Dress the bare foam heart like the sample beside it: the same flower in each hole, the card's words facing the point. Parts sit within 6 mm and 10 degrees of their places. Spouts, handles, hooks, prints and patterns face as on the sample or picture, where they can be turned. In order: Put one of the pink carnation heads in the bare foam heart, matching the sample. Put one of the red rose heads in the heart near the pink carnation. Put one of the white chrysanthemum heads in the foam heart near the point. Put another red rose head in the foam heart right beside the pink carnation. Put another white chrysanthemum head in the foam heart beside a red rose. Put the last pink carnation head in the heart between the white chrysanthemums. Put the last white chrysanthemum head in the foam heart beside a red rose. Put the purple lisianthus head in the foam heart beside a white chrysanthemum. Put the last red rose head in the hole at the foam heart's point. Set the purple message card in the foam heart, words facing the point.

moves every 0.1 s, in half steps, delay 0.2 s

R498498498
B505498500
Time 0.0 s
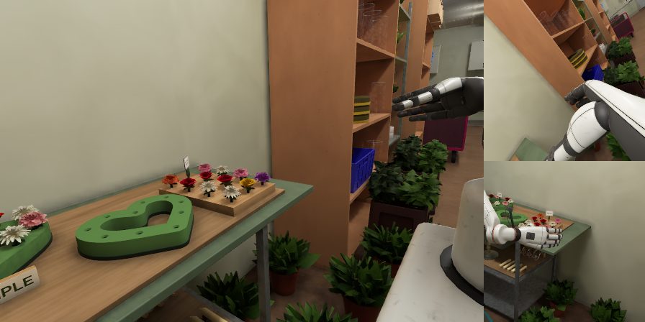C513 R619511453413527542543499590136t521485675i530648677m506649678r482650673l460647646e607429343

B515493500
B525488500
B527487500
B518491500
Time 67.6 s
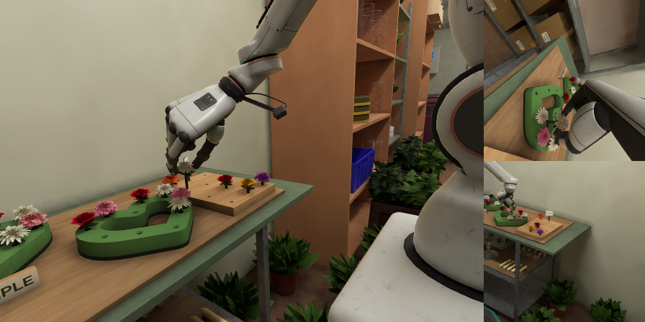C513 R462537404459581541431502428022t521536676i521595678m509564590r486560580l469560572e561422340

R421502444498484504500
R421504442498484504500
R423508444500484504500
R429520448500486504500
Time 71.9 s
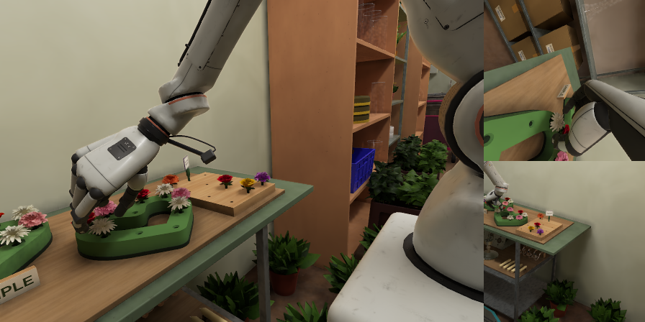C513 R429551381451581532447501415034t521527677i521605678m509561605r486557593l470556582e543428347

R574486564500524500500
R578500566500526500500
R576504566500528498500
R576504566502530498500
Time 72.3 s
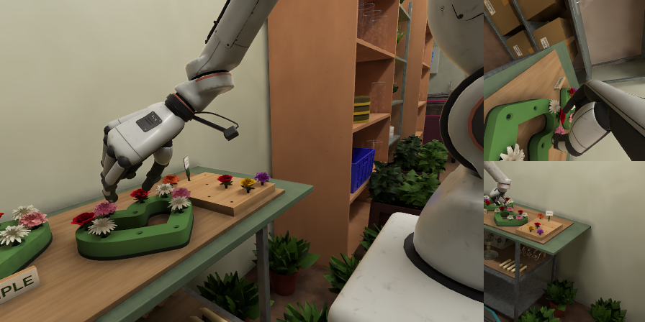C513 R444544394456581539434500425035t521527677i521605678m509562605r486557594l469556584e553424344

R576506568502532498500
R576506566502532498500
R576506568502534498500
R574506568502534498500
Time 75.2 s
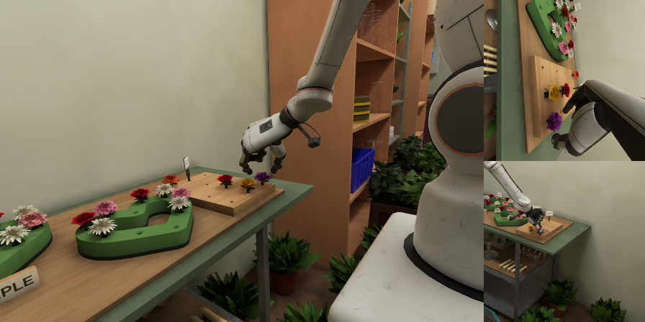C513 R515558458502581558400501503034t521528677i521605678m509562605r486557594l469556584e565426357

R500504498t500501500i500498500m499500500r500500499l501499500
Rt500505500i500494500m500500499r500500499l501500499
Rt501509499i501490499m500500495r500500496l500501497
Rt501512498i501488498l501501496
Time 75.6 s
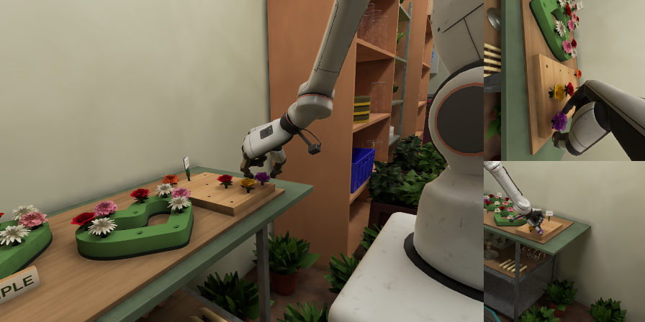C513 R515560457502581558400500503029t521531676i522603678m509562604r486557593l470555584e565426359

Rm500500495r500500496l501501496
R502494498t501512498i501488498m500500496r500500496l501501497
R500464498i501488498m500500496r500501496l500501497
R498428496500496500500i501488498m500500496r500501496l500501497
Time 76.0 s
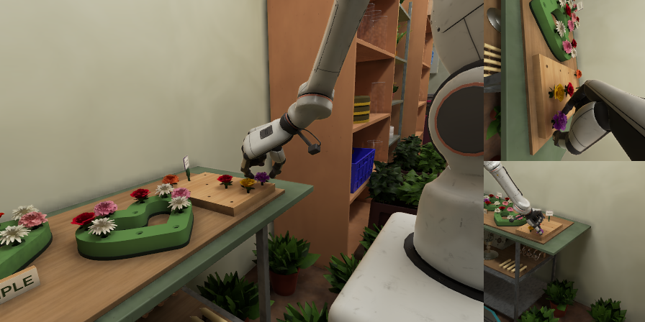C513 R515560457502581558400500503026t522534676i522600678m509562598r486557588l470557579e565426358

R486410482500490500500t500511498m500500496r500501496l500501497
R473408465500484500500m500500496r500501496l500501497
R451432443500478500500t500511498m500501496r499501496l500501497
R438460428498476500500
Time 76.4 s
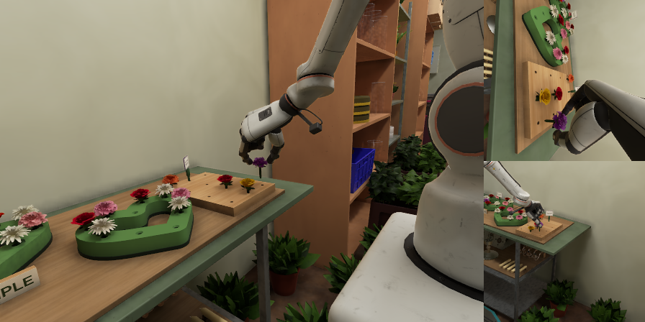C513 R512542454497581559400500495024t521535676i521598678m509562593r486558583l469559575e568422345

R430482420498472500500t501512498i502488498m500502498r499502498
R430494418500470500500
R428500414498466500500
R428500418498466502500
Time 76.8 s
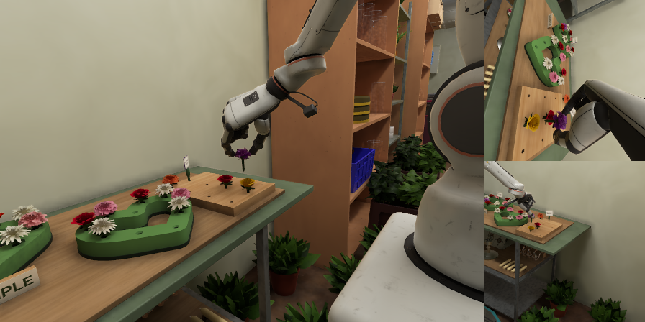C513 R496537437487581558403501476023t522536676i522598678m509564589r485560580l469559573e569421336

R428502416498464502500
R428500416498464502500
R430500420498464502500
R430500420498464502500
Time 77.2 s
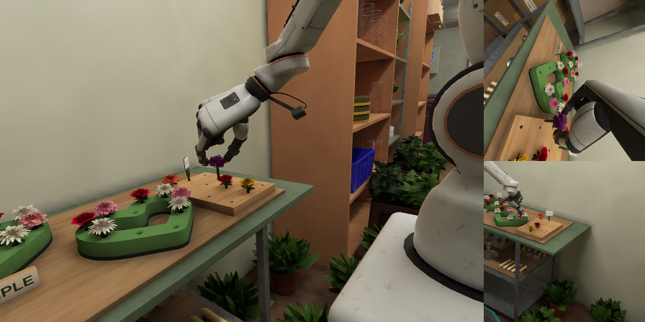C513 R480537419473581552412501452023t522537676i522597678m509564589r485560580l469559573e568420335

R428500418496466502500
R428500420496468502500
R428502420498470502500
R428504422498472502500
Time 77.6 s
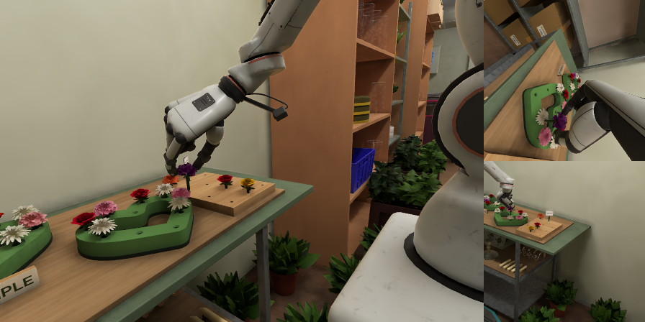C513 R463537401461581543427501432023t522537676i522597678m509564589r485560580l469559573e565421336

R432516424498474502500
R440530433498478502500
R459542453498484502500
R481544476498490502500
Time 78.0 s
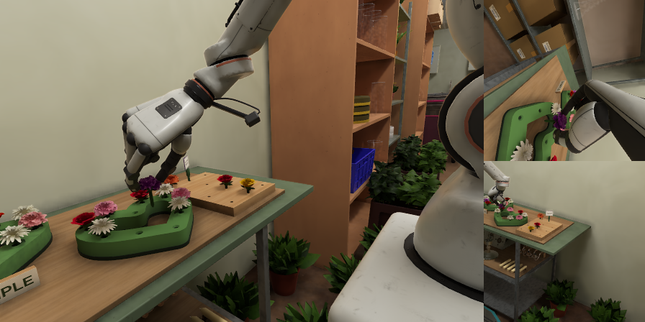C513 R448541385455582535440502420023t522537676i522597678m509564589r485560580l469559573e557422340

R494530492498494504500
R500510498
hold
hold
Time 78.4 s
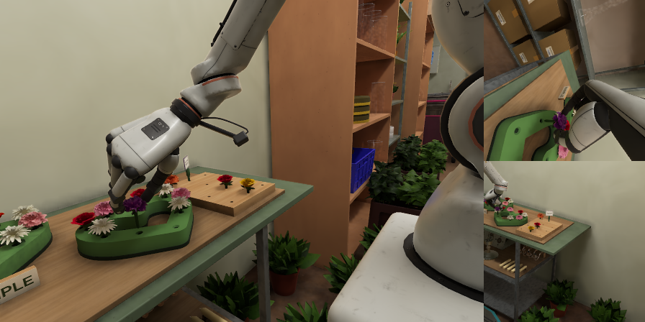C513 R444547382452581533444500417022t522537676i522597678m509564589r485560580l469559573e552424343

R502500500
hold
hold
hold
R504506500502500502500
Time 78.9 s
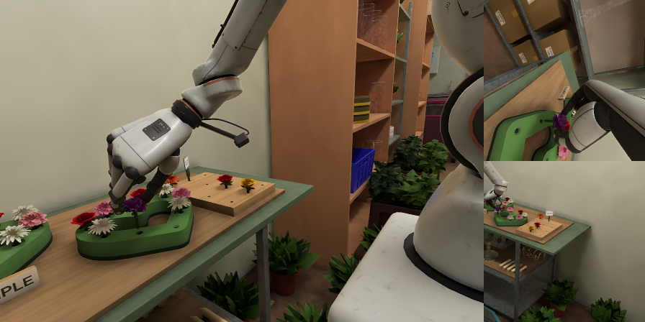C513 R444548381452581532444500417022t522537676i522597678m509564589r485560580l469559573e552424343

R506512500504500504500
R506518500
R504520500
R502524500500500502500
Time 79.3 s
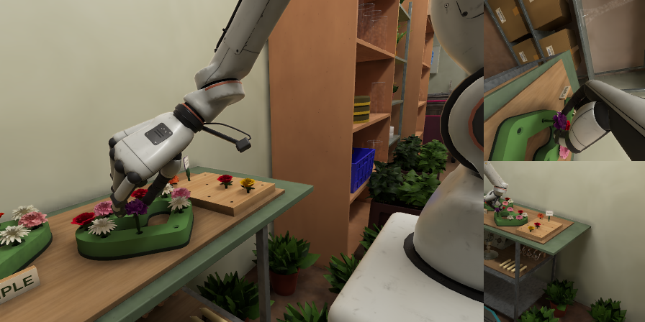C513 R445550382450580534444500417022t522537676i522597678m509564589r485560580l469559573e551425344

R502526500
R504530500
R502528500
R502524500
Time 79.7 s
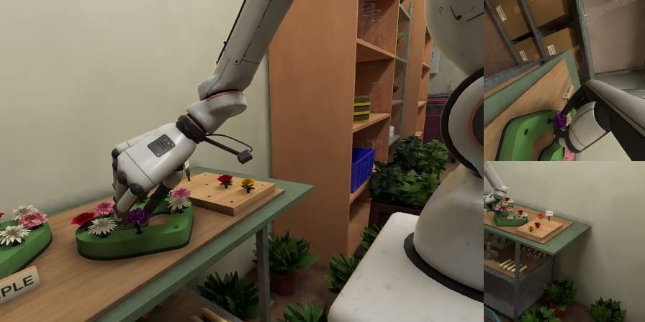C513 R445556382450580534444500417022t521537676i522597678m509564589r485560580l469559573e548426346

R502518500
R504510500t502512498i501488497r500502499
hold
R502506500
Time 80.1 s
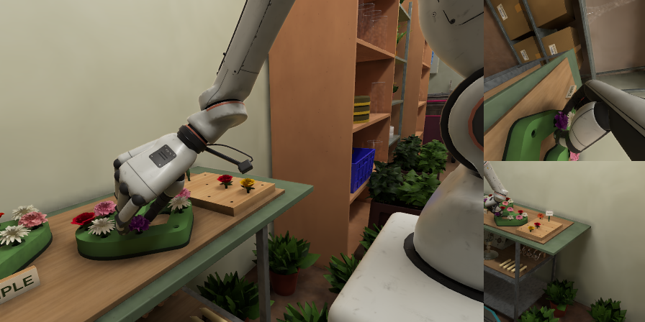C513 R445559382449579534444500417021t520538676i522596678m509564589r485560580l469559573e546427348

hold
Rt502509498i501491498
Rt501503500i501497500
Rt500499500i500501500
Rt500498500i500501500
